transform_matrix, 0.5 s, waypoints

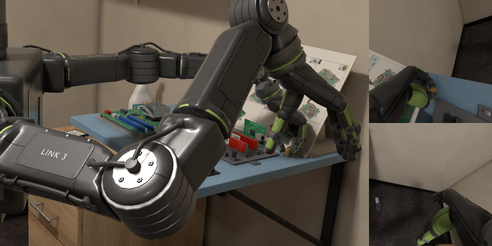R 539 -242 993, 0 0 -100, 100 0 0, 96, tips 15 -12 123, 21 106 124, 4 106 125, -13 107 122, -28 104 102. L 705 303 803, -1 0 -100, -97 25 1, 6, tips 16 -35 123, 23 -60 125, 6 -53 124, -10 -41 57, -22 -41 52. Base. Camera 232 -997 1253, 14 95 -28, 99 -13 7
right matrix: 0.000 1.000 -0.002 0.539 1.000 0.000 0.000 -0.242 0.000 -0.002 -1.000 0.993; gripper: 0.096; thumb: 0.015 -0.012 0.123; index: 0.021 0.106 0.124; middle: 0.004 0.106 0.125; ring: -0.013 0.107 0.122; little: -0.028 0.104 0.102
left matrix: -0.250 -0.968 -0.007 0.705 -0.968 0.250 -0.004 0.303 0.006 0.005 -1.000 0.803; gripper: 0.006; thumb: 0.016 -0.035 0.123; index: 0.023 -0.060 0.125; middle: 0.006 -0.053 0.124; ring: -0.010 -0.041 0.057; little: -0.022 -0.041 0.052
base: 0.000 0.000 0.000

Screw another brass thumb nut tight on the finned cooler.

right matrix: 0.000 1.000 -0.002 0.539 1.000 0.000 -0.001 -0.242 -0.001 -0.002 -1.000 0.993
left matrix: -0.136 -0.991 -0.008 0.699 -0.991 0.136 -0.005 0.307 0.006 0.008 -1.000 0.847; gripper: 0.000; thumb: 0.016 -0.043 0.122; index: 0.023 -0.055 0.124; middle: 0.006 -0.050 0.123; ring: -0.011 -0.043 0.056; little: -0.021 -0.042 0.051
